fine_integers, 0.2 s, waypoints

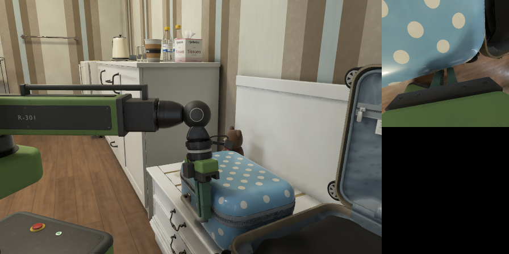R 191 -582 99, -16 -15 -98, -72 -66 21, 11. Camera -396 -753 484, 91 33 -25, 34 -94 0
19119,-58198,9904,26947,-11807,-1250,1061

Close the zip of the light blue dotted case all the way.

22134,-55516,9704,27197,-11854,-1057,0
